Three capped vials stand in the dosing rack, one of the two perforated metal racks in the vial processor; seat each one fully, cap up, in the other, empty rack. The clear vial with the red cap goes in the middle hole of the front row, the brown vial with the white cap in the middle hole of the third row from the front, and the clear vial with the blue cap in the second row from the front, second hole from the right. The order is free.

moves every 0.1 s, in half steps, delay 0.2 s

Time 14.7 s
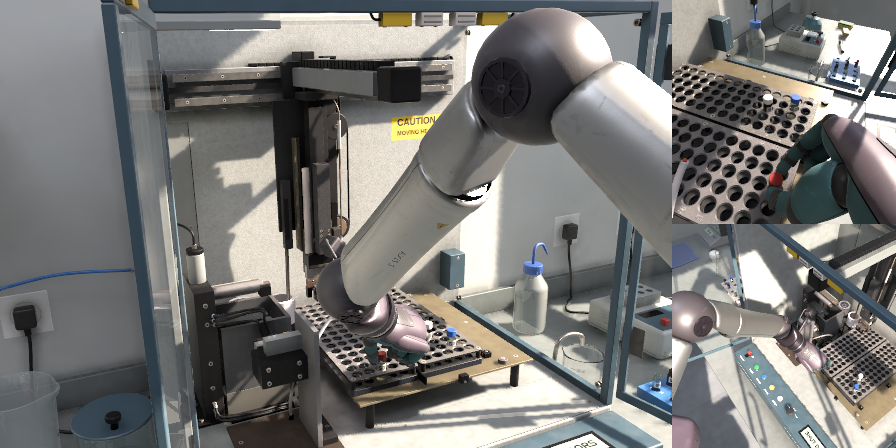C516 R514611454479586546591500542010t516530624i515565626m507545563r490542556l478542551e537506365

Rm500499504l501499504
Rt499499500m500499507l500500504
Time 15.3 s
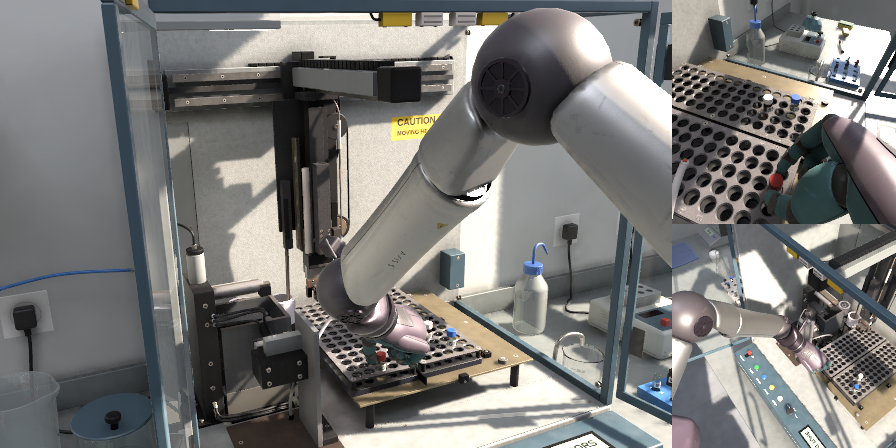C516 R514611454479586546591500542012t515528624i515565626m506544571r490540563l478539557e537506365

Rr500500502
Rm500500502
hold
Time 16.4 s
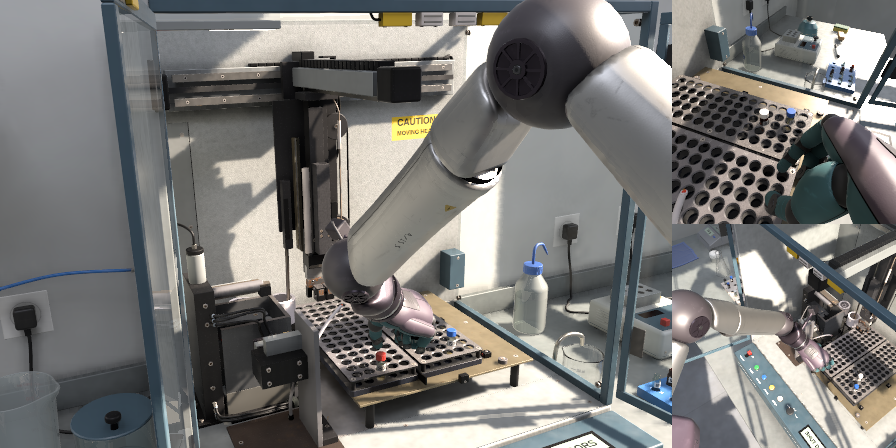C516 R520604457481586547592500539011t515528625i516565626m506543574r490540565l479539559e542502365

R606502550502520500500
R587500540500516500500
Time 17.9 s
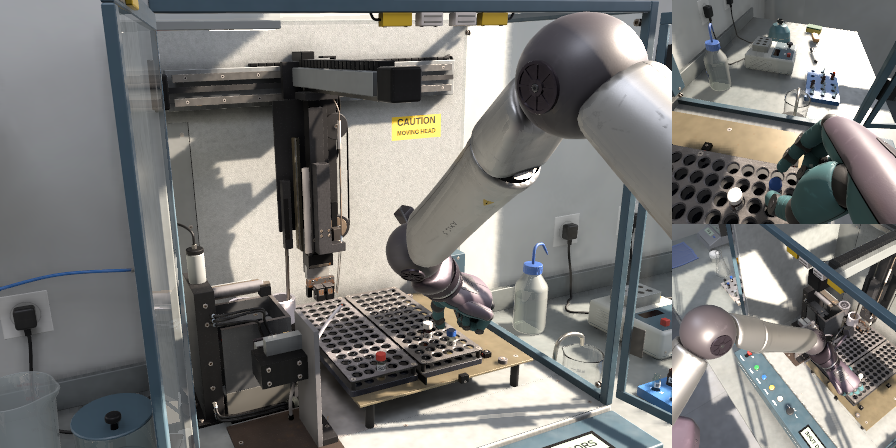C516 R544608472487586549597500525011t515528625i516565626m506543574r490540565l479539559e548508375

hold
hold
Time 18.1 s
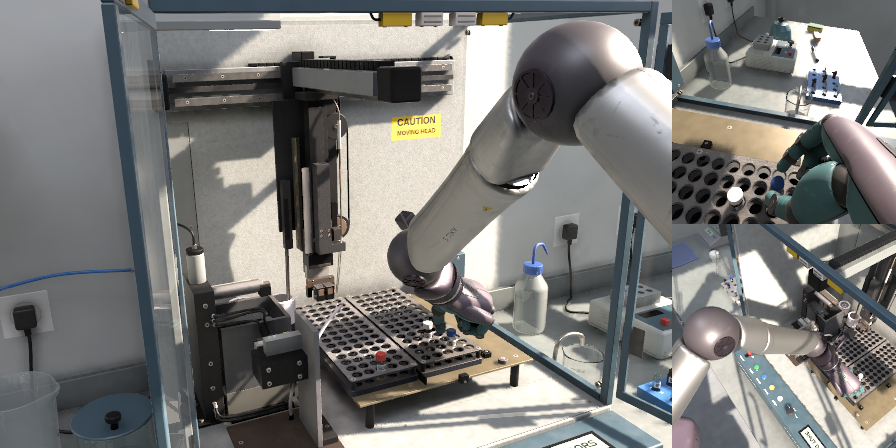C516 R544610473487586549597500526011t515528625i516565626m506543574r490540565l479539559e548509376

Rt500505500i500494500
hold
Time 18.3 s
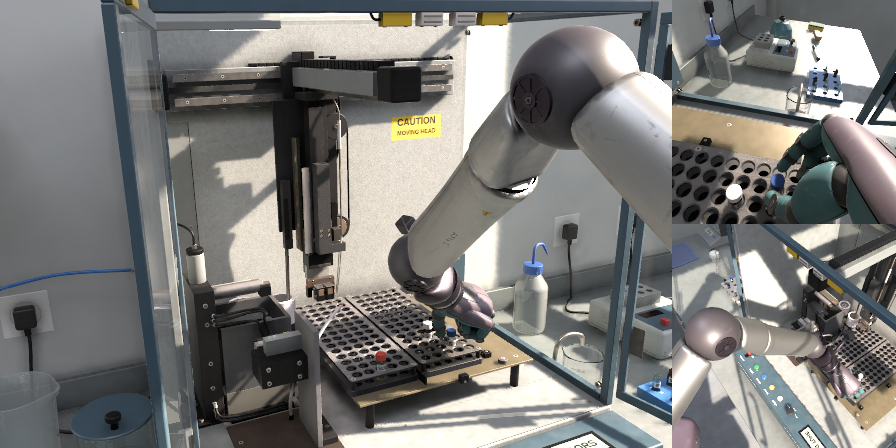C516 R544611473487586549597500526011t515528625i516565626m506543574r490540565l479539559e548509376

R502498498t500505500i500494500
Rt500505500i501493500
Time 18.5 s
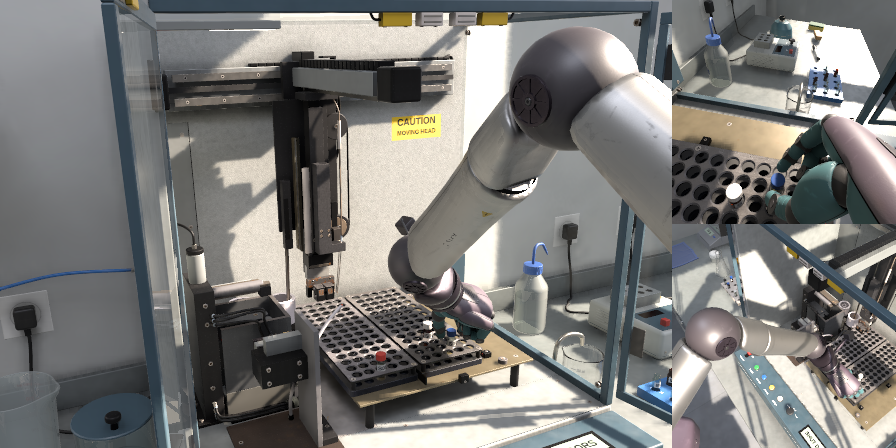C516 R544611473487586549597500526008t515530625i516563626m506543574r490540565l479539559e548509376

Rt500503499i500496499
Rt500507498i501492497m500500498r500500499l500500499
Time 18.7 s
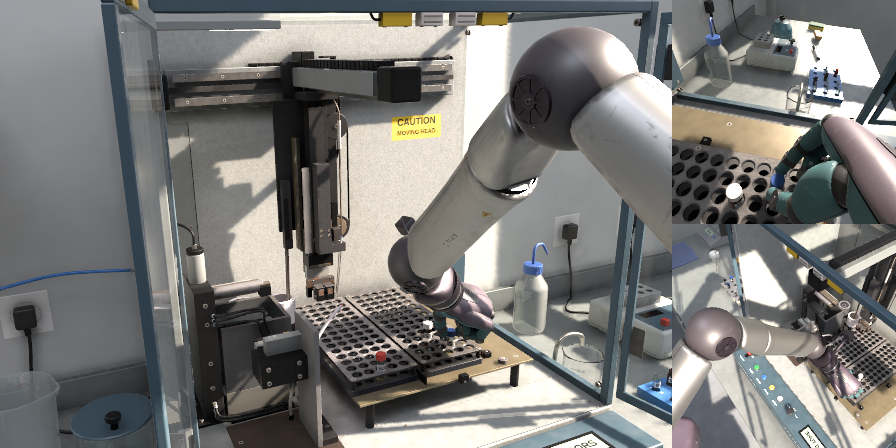C516 R544611473487586549597500526005t515532625i515560626m506543574r490540565l479539559e548509376

Rt501509497i502491496m500500497r500500497l501500497
Rm500500497
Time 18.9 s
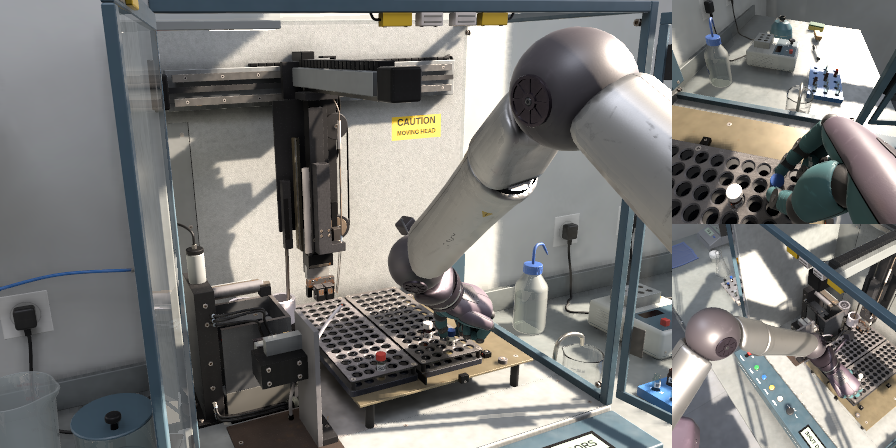C516 R544611473487586549597500526004t515532625i516559626m506543574r490540565l479539559e548509376

Rt501511497i501491497m500500497r500500497
Rm500500497r500500497l501501497
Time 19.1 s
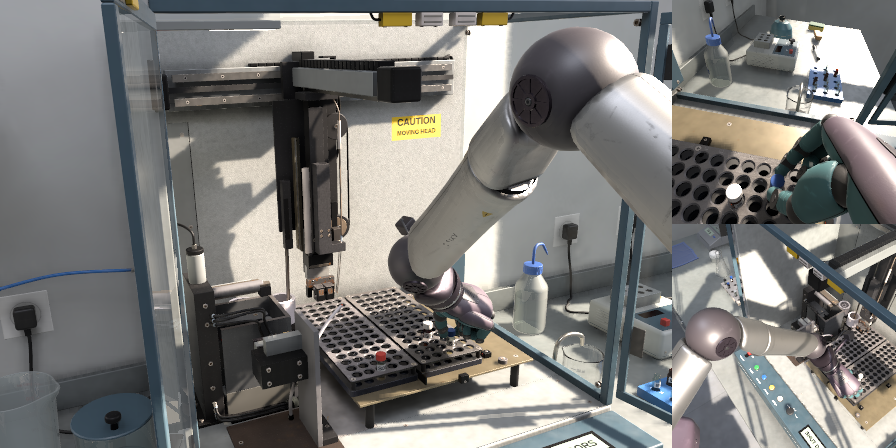C516 R544611473487586549597500526003t515533624i516558625m506544572r490540564l479539558e548509376

Rt501510497m500500497
Rm500500497r500501497
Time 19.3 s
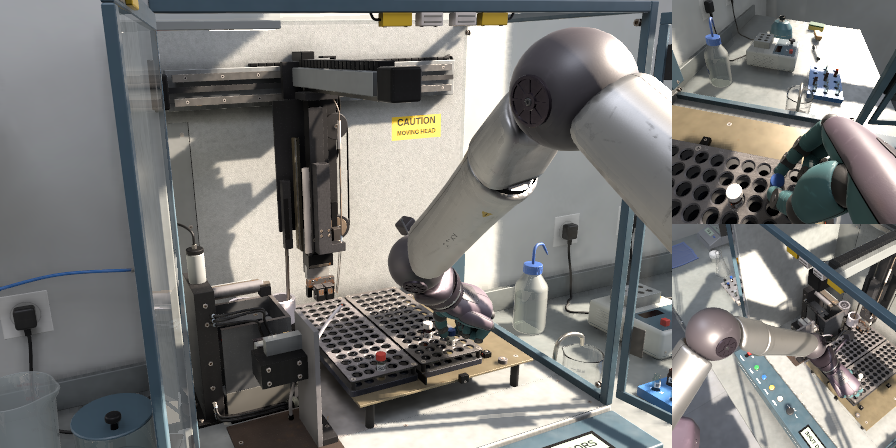C516 R544611473487586549597500526003t515533624i516558625m506544571r490540562l479539556e548509376

Rm500500497r500501497l500500498
hold
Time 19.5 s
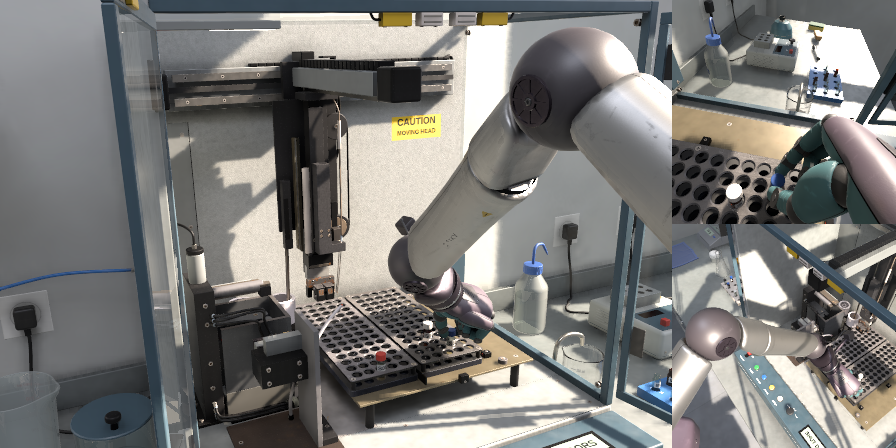C516 R544611473487586549597500526003t515534624i516559625m506544569r490540560l479540555e548509376

R502494498m500500497r500501498l500500498
R502480498
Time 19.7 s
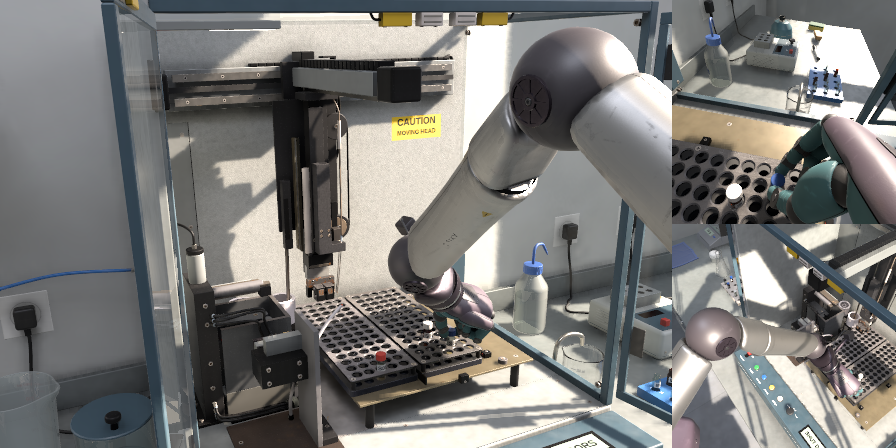C516 R544611473487586549597500526003t515534624i516559626m506544567r490541559l479540553e548509376

R499464496
R492446494m500501498r500501499l500501499
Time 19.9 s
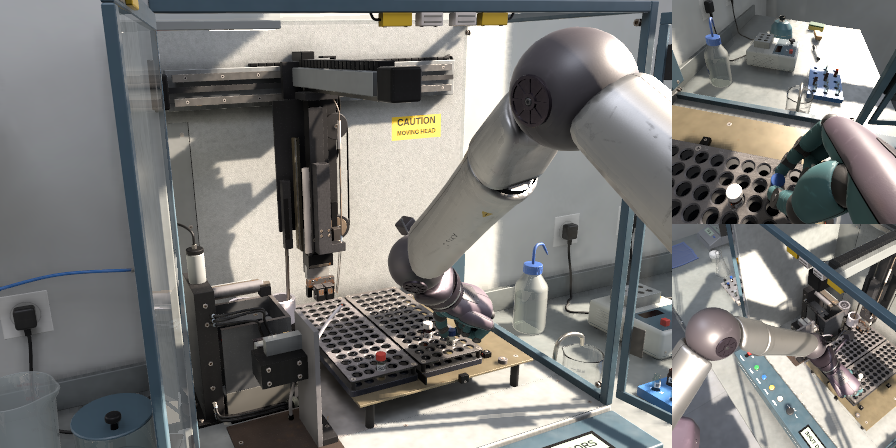C516 R544611473487586549597500526003t515534624i516559626m506544566r490541558l479540552e548509376

R481438488500500502500
R459448481498500509500
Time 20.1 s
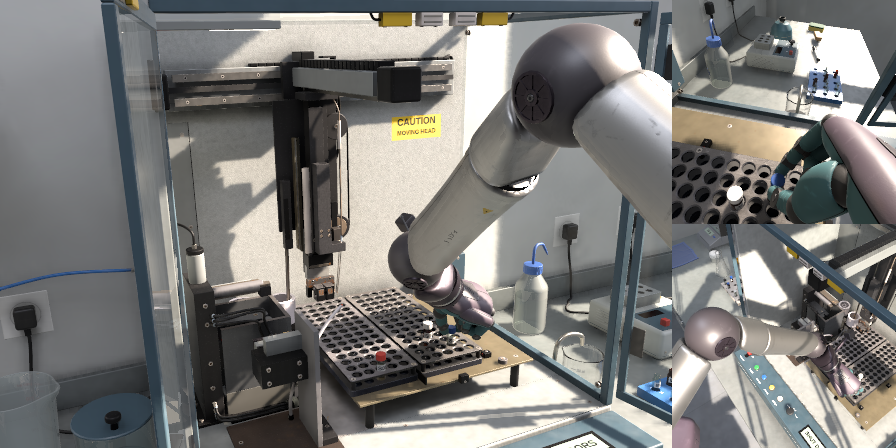C516 R544608473487586549597500526003t515534624i516559626m506544565r490541557l479540552e549507375

R438466471494500518500t502509497m500500499r499501499l500501499e506476482
R416482462490500527500e505482487
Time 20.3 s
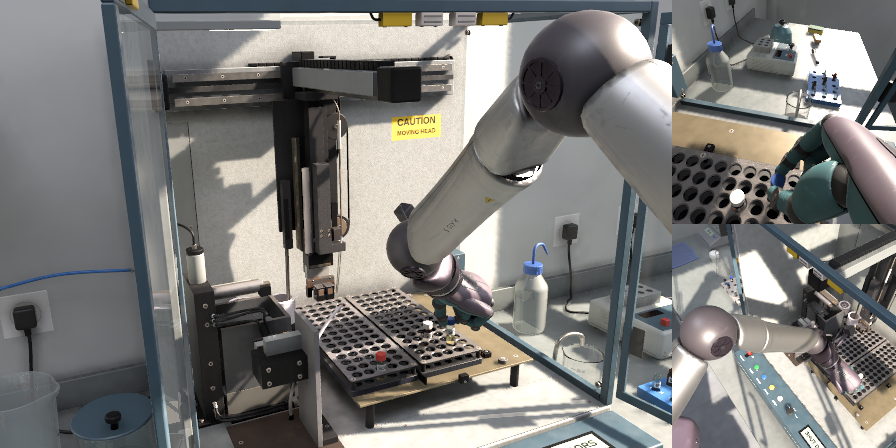C516 R542603472486586549597500526003t515534624i516559626m506545564r490542557l478541551e550504373

R402492456486500530500e502488489
R404498458488498529500
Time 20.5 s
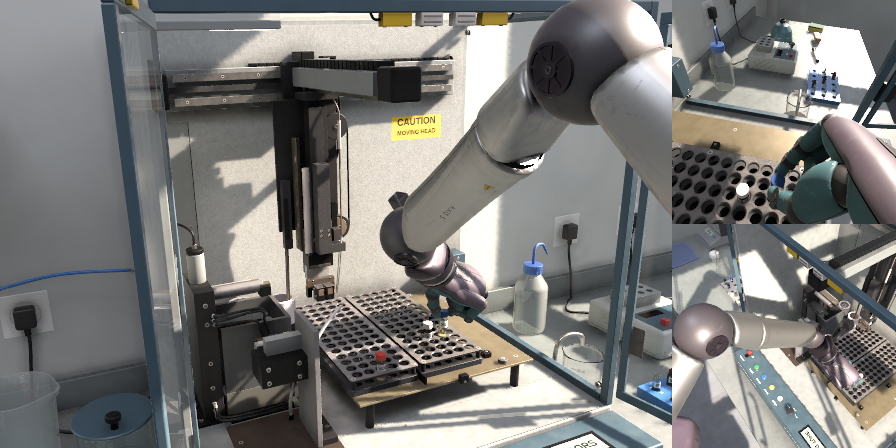C516 R537601470482586548596505526003t515534624i516559626m506545563r490542556l478541551e550502372

R418506465489498525500
R441518474494498518500
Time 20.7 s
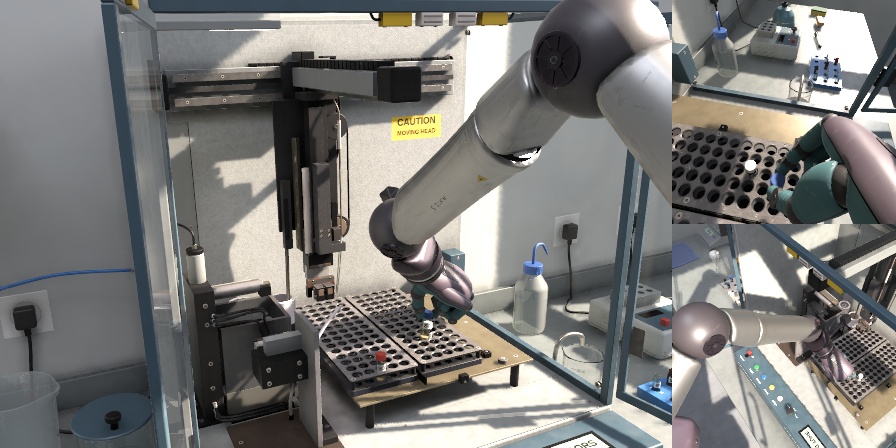C516 R529600467476586544596514525003t515534624i516559626m507545563r489543556l478542551e550502371

R461526482
R481524488
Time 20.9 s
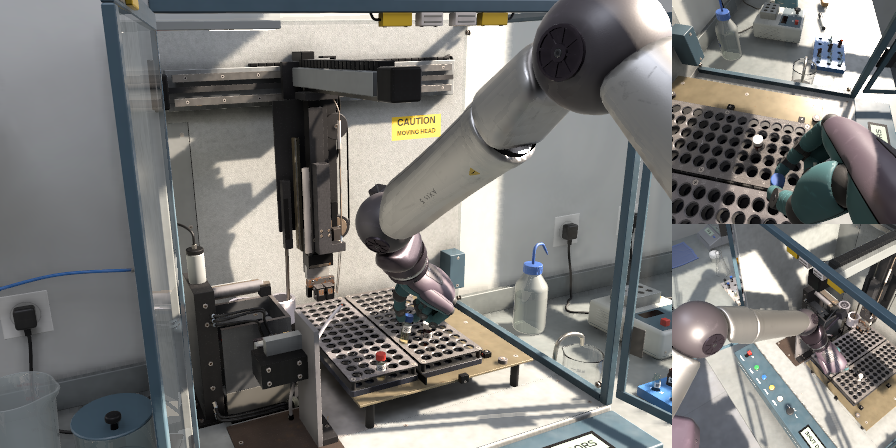C516 R523601464470586542594521525003t515534624i516559626m507545563r489543556l478542551e550502371

hold
R497504495
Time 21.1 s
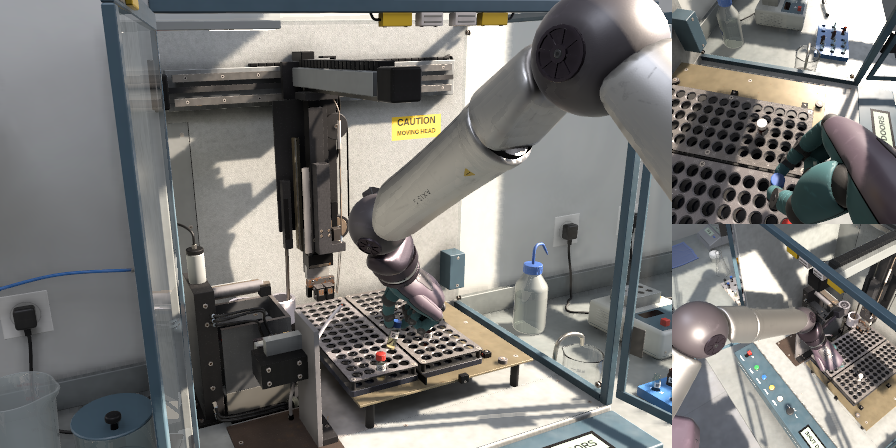C516 R520603463467585541594524525003t515534624i516559626m507545563r489543556l478542551e550503372

hold
hold
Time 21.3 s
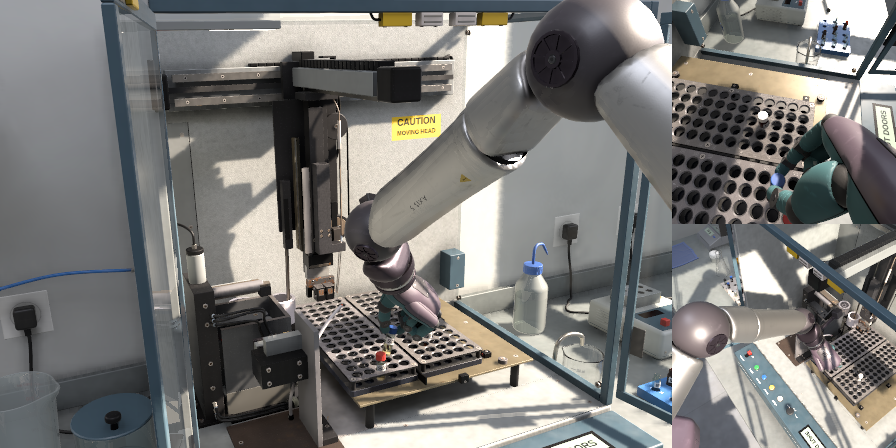C516 R519604462467585541594524525003t515534624i516559626m507545563r489543556l478542551e549503372

hold
R499502496
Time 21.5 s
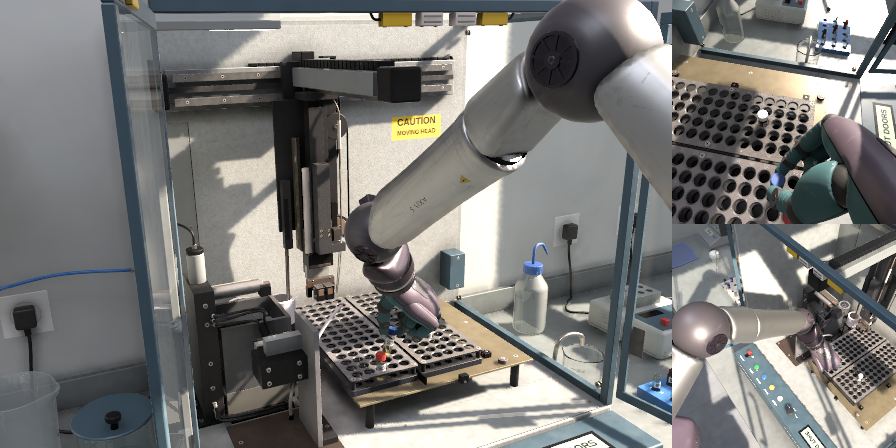C516 R519605462467585541594524525003t515534624i516559626m507545563r489543556l478542551e549503372

R499506496
R501508496
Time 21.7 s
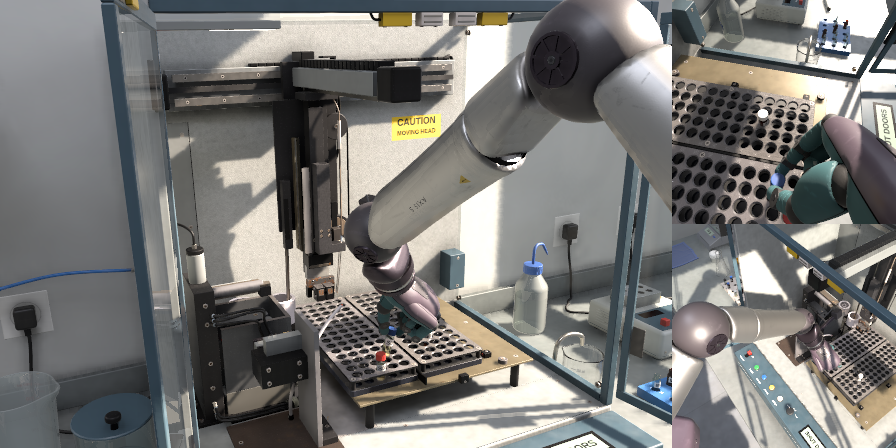C516 R519605462467585541594524525003t515534624i516559626m507545563r489543556l478542551e549503372

R505506497
R510502498
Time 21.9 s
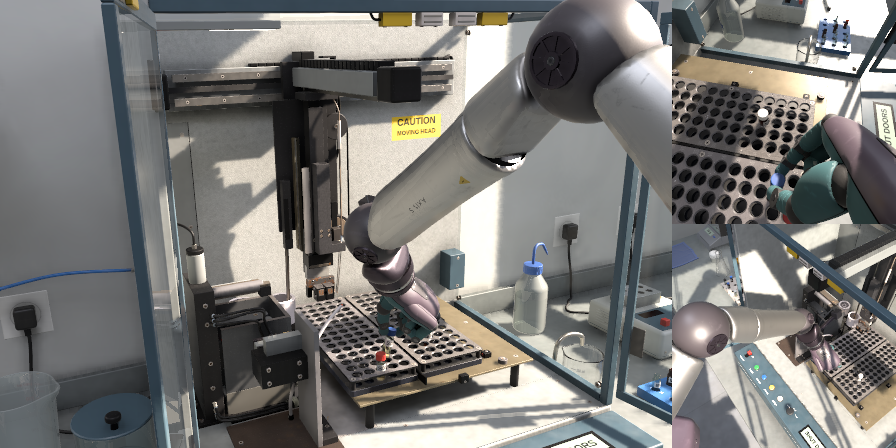C516 R518605462467585541594524525003t515534624i516559626m507545563r489543556l478542551e549503372

R512500499
R508502498500500498500
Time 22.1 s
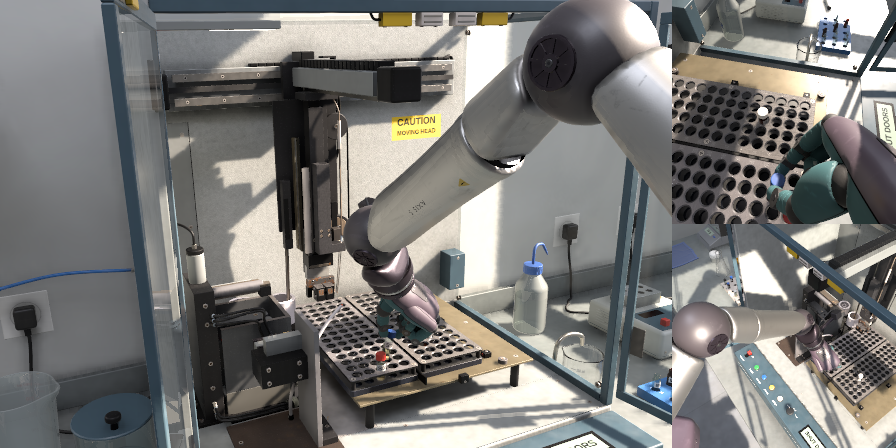C516 R519606462467585541594524525003t515534624i516559626m507545563r489543556l478542551e549504372

R503504497499500494500
R495506495501500487500
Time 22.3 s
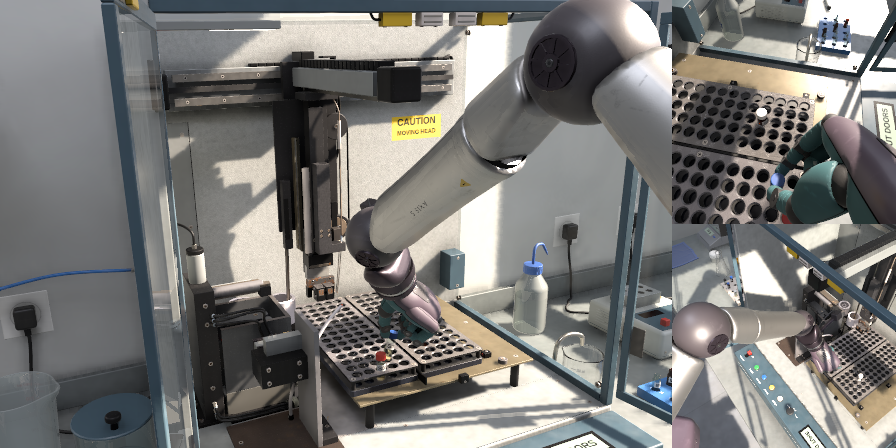C516 R520606462467585541594524525003t515534624i516559626m507545563r489543556l478542551e549503372

R490506492506500480500
R486506491511500475500
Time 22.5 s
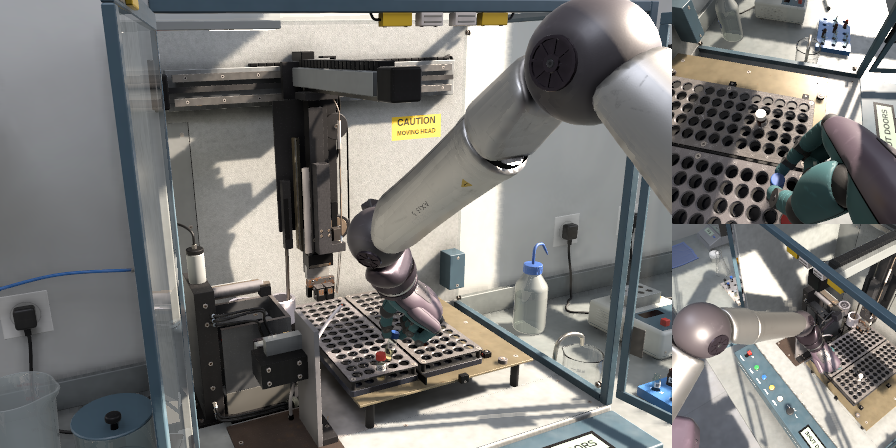C516 R520607462468586541594523525003t516534624i516559626m507545563r489543556l478542551e548504372

R486504491512500473500
R488506490512500473500
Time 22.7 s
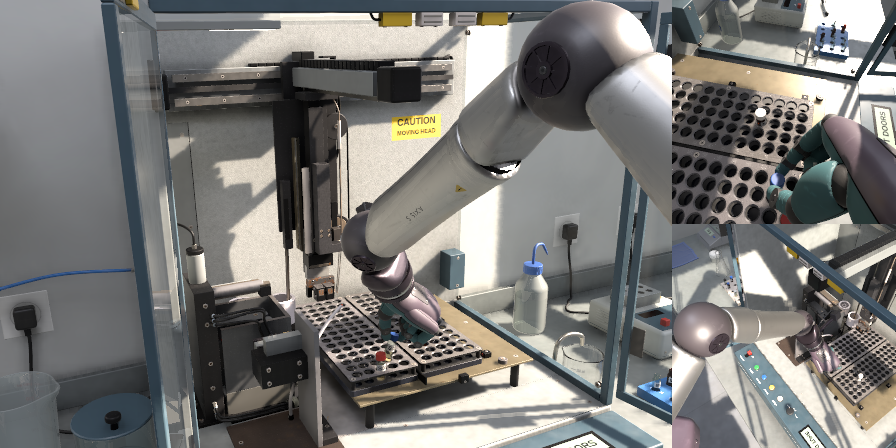C516 R519607462473587542595518526003t516534624i516559626m507545563r489543556l478542551e545506371

R490506494511500477500
R494508493508500482500
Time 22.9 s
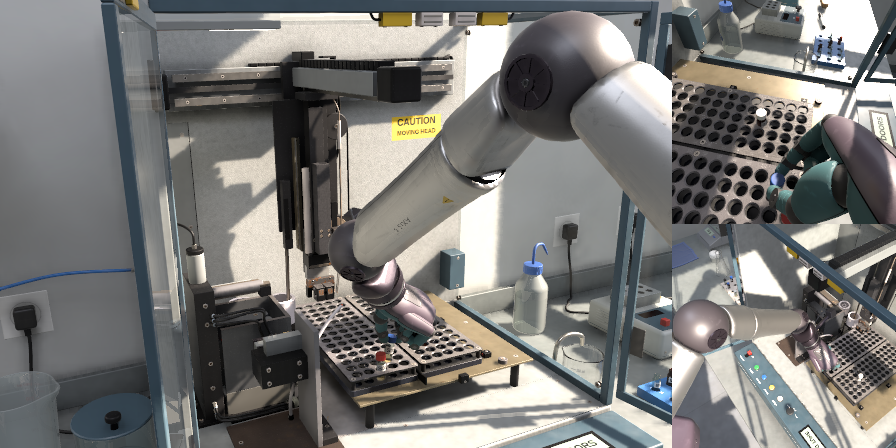C516 R518608461479587545596510526003t516534624i516559626m507545563r489543556l478542551e541508370

R497506497
R499508496
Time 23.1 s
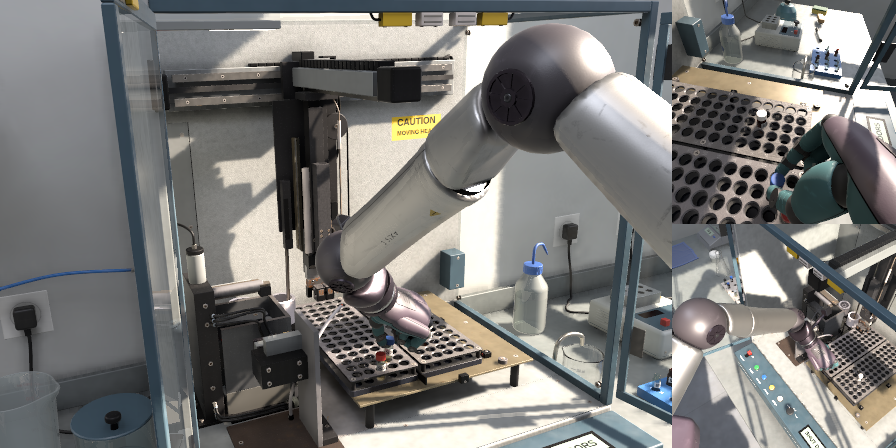C516 R517609461484587547596503526003t516534624i516559626m507545563r489543556l478542551e538510370

R502508498
R500508498
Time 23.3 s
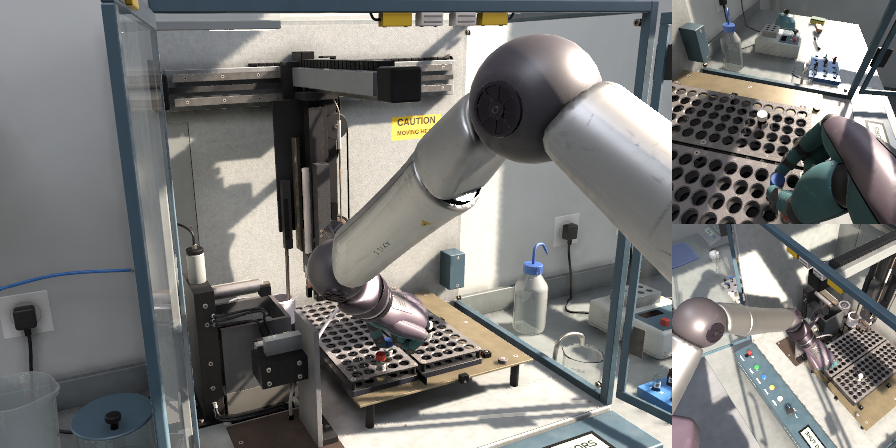C516 R517609461487587548596500526003t516534624i516559626m507545563r489543556l478542551e537511369

R498508498502500502500t500509498i502490497
hold
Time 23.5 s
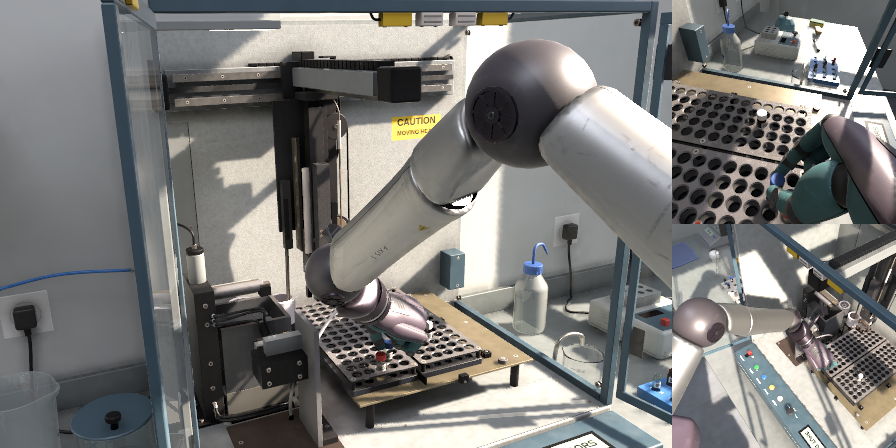C516 R517610461488587548596499526003t516534624i516559626m507545563r489543556l478542551e537512370

hold
hold
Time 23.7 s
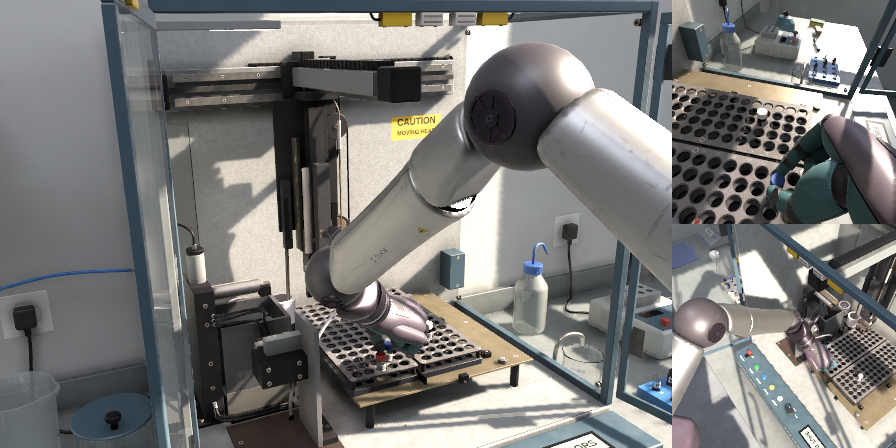C516 R517611461487586549596499526004t515533624i516558626m507545563r489543556l478542551e537512370

R501500496500500502500
hold
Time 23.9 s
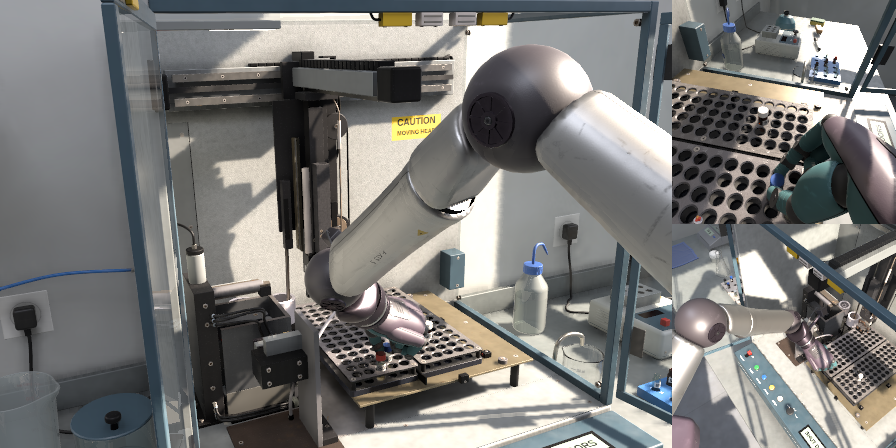C516 R517611461487586549596500526004t515533624i516558626m507545563r489543556l478542551e537512370

hold
R502498498t501508498i501492498
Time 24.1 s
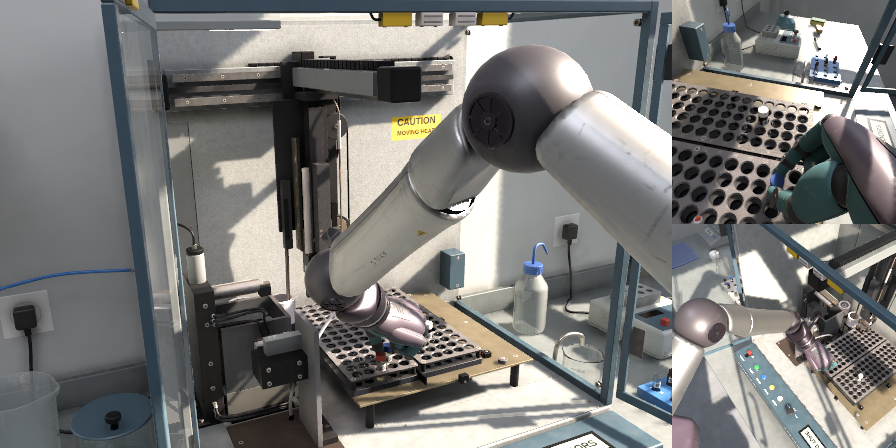C516 R517611461487586549596500526004t515533624i516558626m507545563r489543556l478542551e537512370

Rt500503499i500497499
Rt500499500i500501500
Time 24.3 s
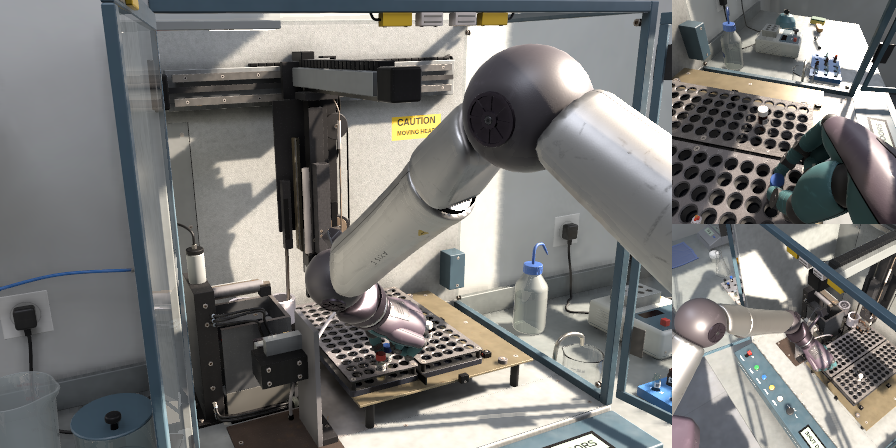C516 R517611461486586549596500526004t515533624i516558626m507545563r489543556l478542551e537512370

Rt500497500i500503500
Rt500495500i500505500
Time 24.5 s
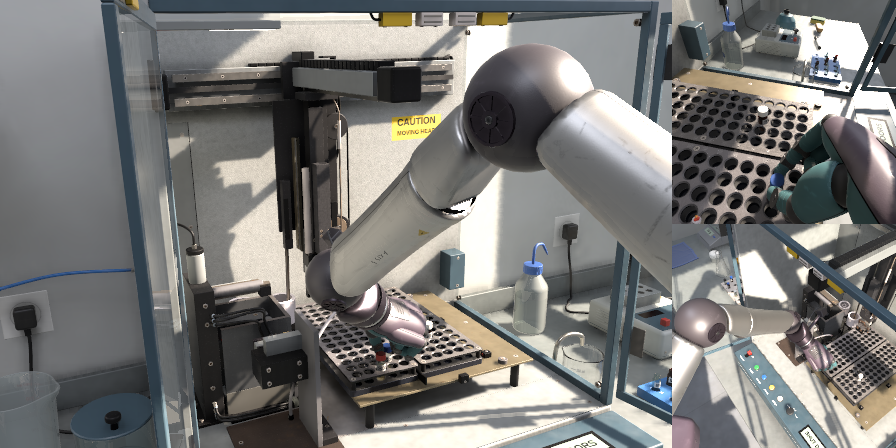C516 R517611461486586549596500526004t515533624i516559626m507545563r489543556l478542551e537512370

Rt500495500i499506500m500499504r500499504l500499503
Rt500497500
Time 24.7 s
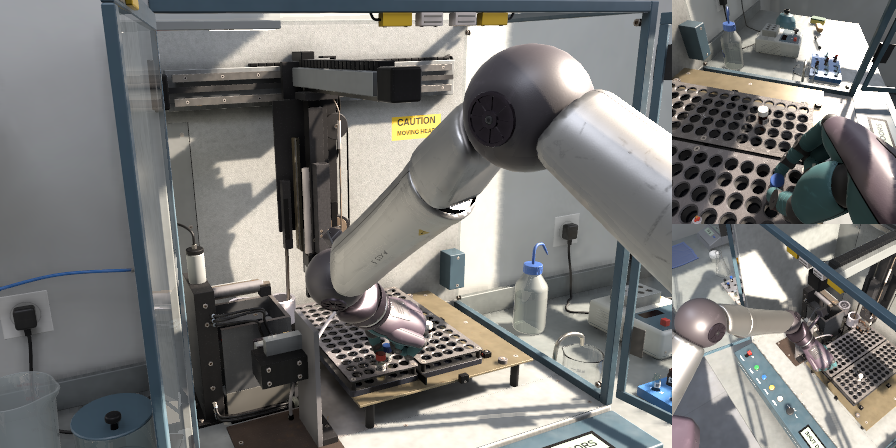C516 R517611461486586549596500526007t515531624i516561626m507545563r489543556l478542551e537512370

Rm500499508r500498507l501498506
Rt500501500l501499504
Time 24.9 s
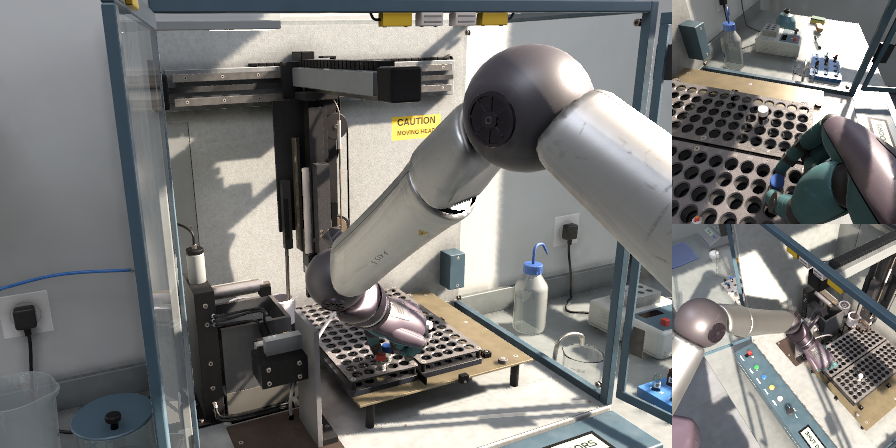C516 R517611461486586549596500526012t515528625i516565626m507544565r490542558l478541552e537512370

Rr500500504l500500503
Rm500500502r500500502l500500502
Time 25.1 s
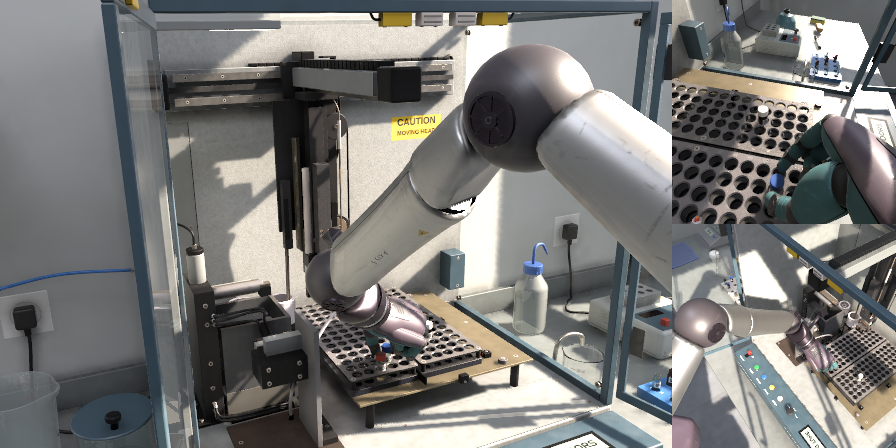C516 R517611461486586549596500526013t515527624i515566626m507543569r490541561l478540555e537512370

Rm500500502r500500502
Rm500500502
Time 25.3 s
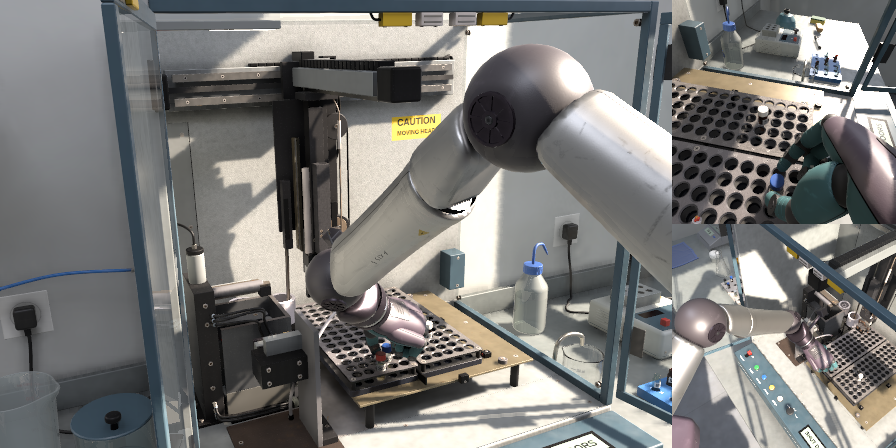C516 R517611461486586549596500526012t515528625i515566626m507543572r490541564l478540558e537512370

Rm500500502r500500502l501500501
hold
R502496498
R502482498l500499501
R504462499e504484489
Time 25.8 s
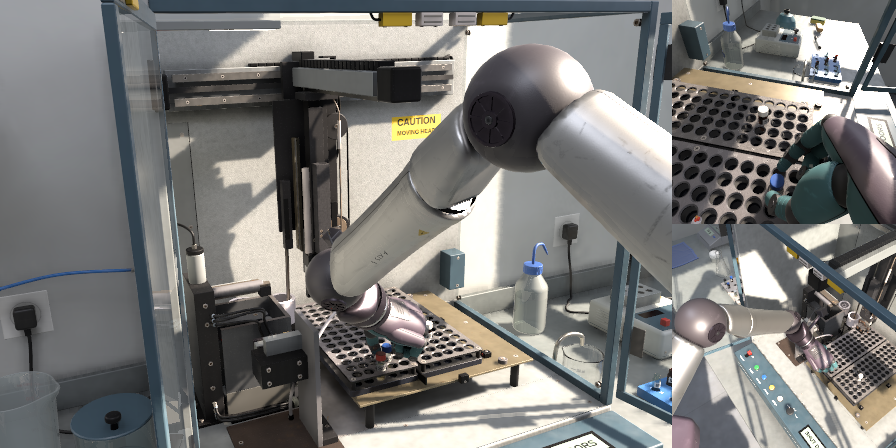C516 R517611461486586549596500526012t515528624i515566626m507543574r490541566l479540559e537512370

R522452516500494500500
R547454537502486500500
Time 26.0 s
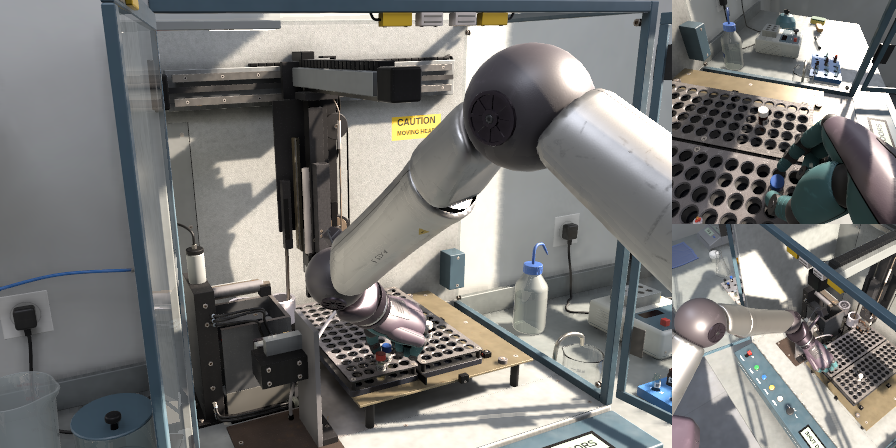C516 R517610461486586549596500526012t515528624i515566626m507543574r490541566l478539560e537511369

R573470560502478500500
R591484576502472500500
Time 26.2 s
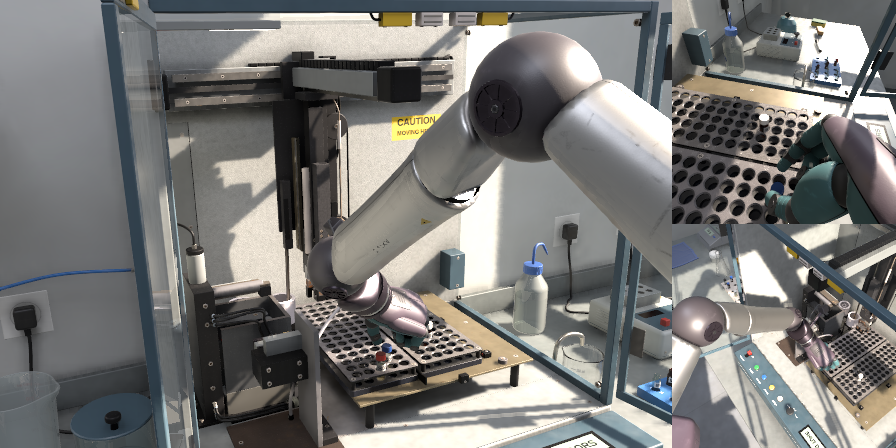C516 R519606463485586549596500529012t515528624i515566626m507543574r490541566l478539560e539509369

R586494571500472500500
R572498558500478500500
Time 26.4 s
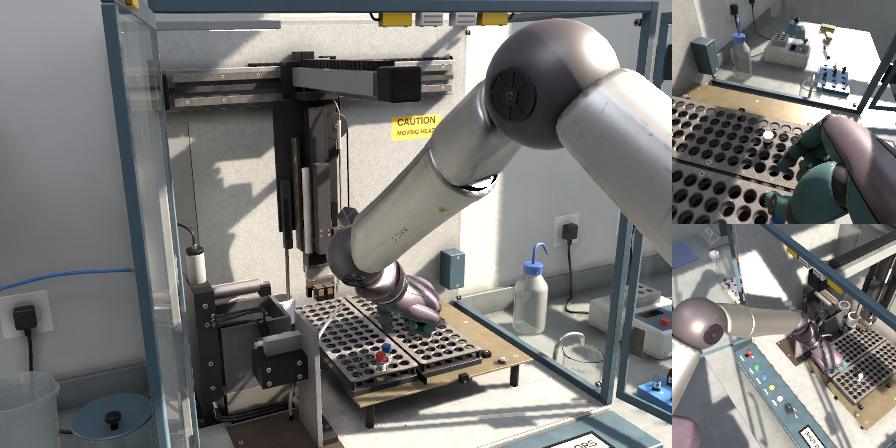C516 R525604469482586548594500535012t515528624i515566626m507543574r490541566l478539560e543507371

R547498537500484502500e524500517
Re510502508
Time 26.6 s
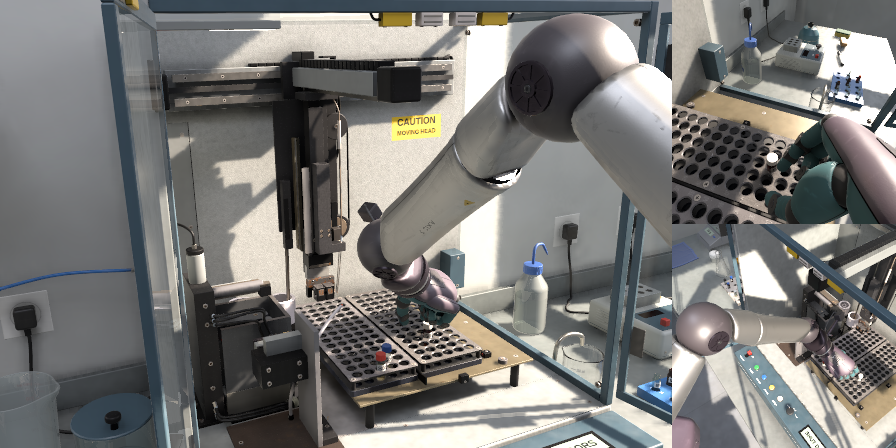C516 R531604475479586546591500542012t515528624i515566626m507543574r490541566l478539560e548507373

hold
hold
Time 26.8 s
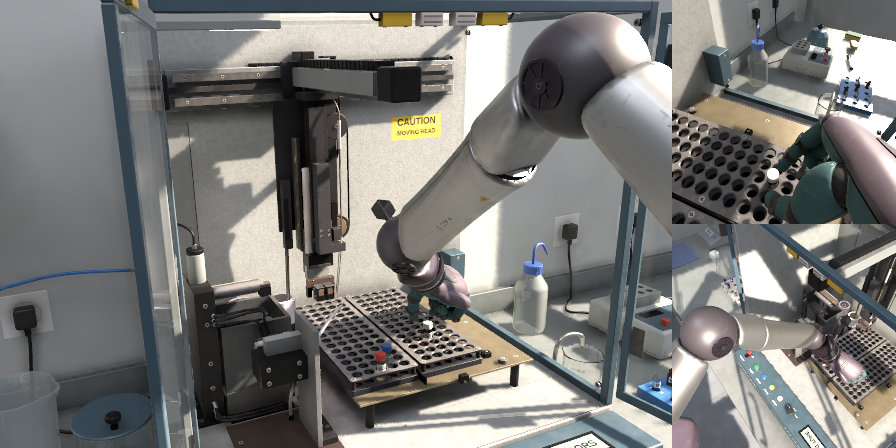C516 R534604477477586546589500545012t515528624i515566626m507543574r490541566l478539560e549507374

hold
hold
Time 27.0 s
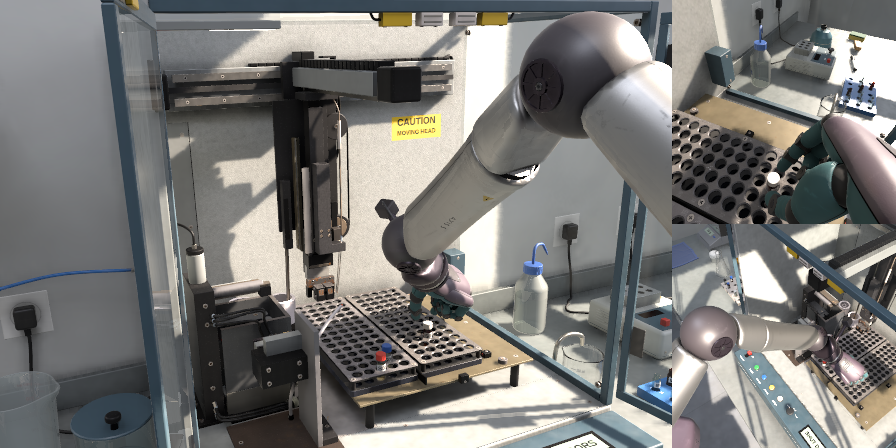C516 R534604477476586546589501545012t515528624i515566626m507543574r490541566l478539560e549507374

R508506506
R509514514
R512522518
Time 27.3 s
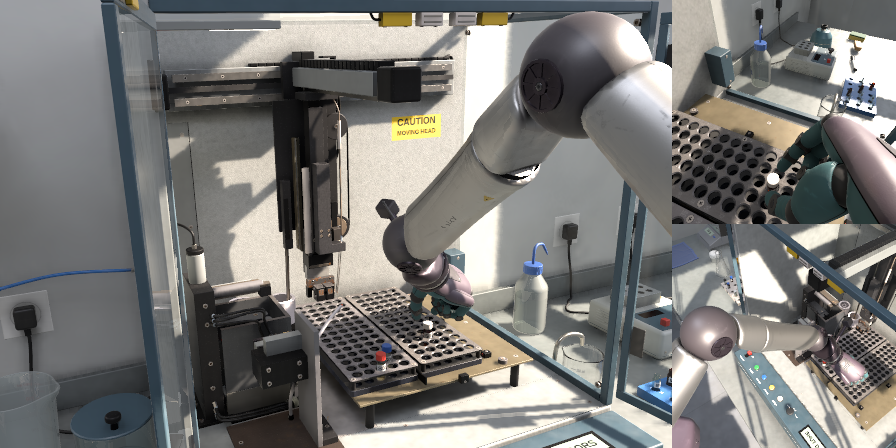C516 R534604477476586546589501545012t515528624i515566626m507543574r490541566l478539560e549507374

R509526514
R506528507
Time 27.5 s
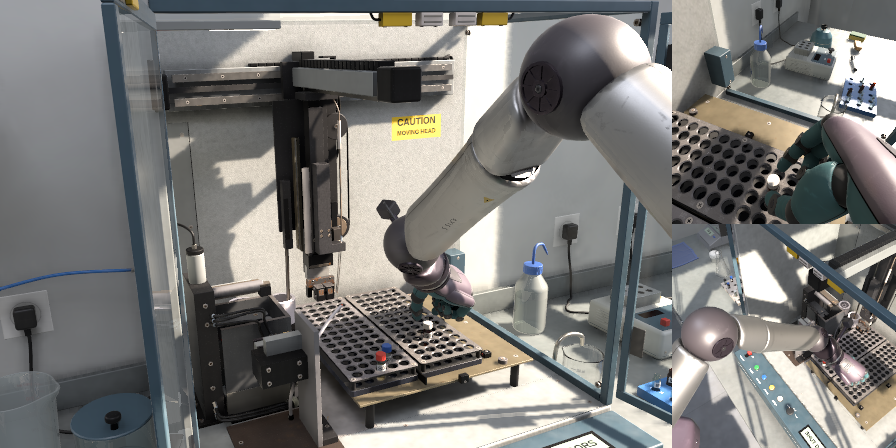C516 R535606479476586546589500545012t515528624i515566626m507543574r490541566l478539560e549508376

R502526502
R502518500
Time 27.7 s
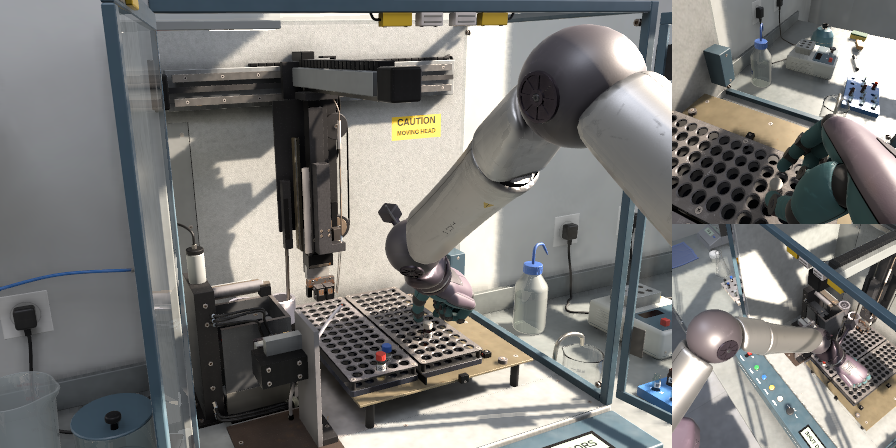C516 R535608480476586546589501545012t515528624i515566626m507543574r490541566l478539560e549510377

hold
hold
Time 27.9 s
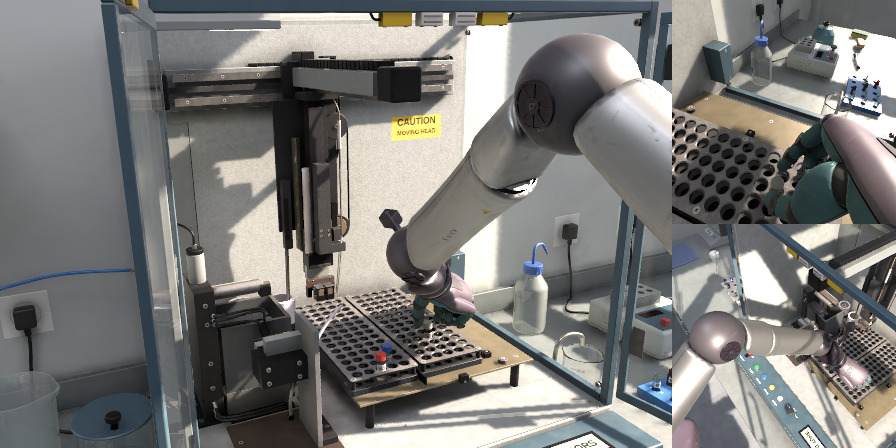C516 R535610480476586546589501545012t515528624i515566626m507543574r490541566l478539560e549511378

Rt500505500i500493500
hold
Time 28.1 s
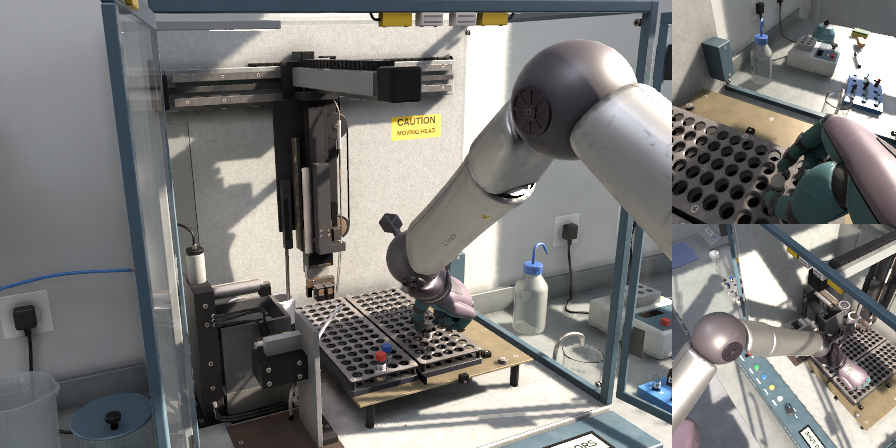C516 R535611480476586546589500545012t515528624i515566626m507543574r490541566l478539560e549512378

Rt500505500i500493500
Rt500505500i501492500
